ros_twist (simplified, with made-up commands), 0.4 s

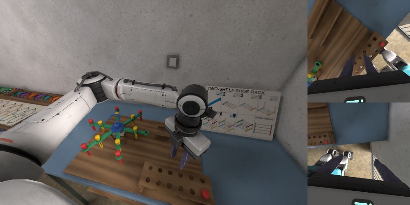R 310 -320 320, 0 0 -100, 0 -100 0, 128. L 369 49 163, 0 1 -100, -51 -86 -1, 36. Base. Camera 150 39 547, 75 37 -55, 44 -90 0

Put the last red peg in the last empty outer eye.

right_twist: {linear: {x: 0.000, y: 0.000, z: 0.000}, angular: {x: 0.00, y: 0.00, z: 0.00}}
right_gripper: {position: 0.128}
left_twist: {linear: {x: -0.070, y: -0.230, z: -0.056}, angular: {x: 0.00, y: 0.00, z: 0.00}}
left_gripper: {position: 0.036}
cmd_vel: {linear: {x: 0.000, y: 0.000}, angular: {z: 0.000}}
